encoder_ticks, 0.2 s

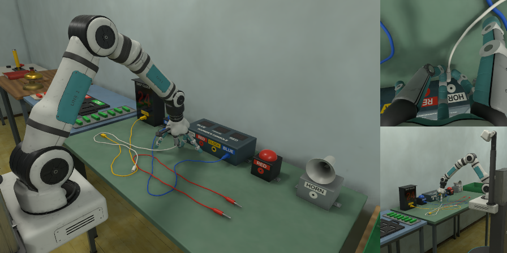R joints -8 27 106 7 33 -28, 630 96 34, 23 9 -97, 83 50 24, 10, tips 0 -6 146, 102 -33 138, 15 20 147, -6 6 147, -102 -33 138. Torso joints 562. Base. Camera -67 -647 582, 65 64 -41, 70 -71 2
1958,2353,3255,2123,2428,1731,10,0,-6,146,102,-33,138,15,20,147,-6,6,147,-102,-33,138,562,0,0,2048

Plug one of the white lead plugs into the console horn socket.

1959,2363,3241,2122,2433,1730,0,0,-4,145,102,-33,138,12,17,146,-3,4,145,-106,-34,135,562,0,0,2048
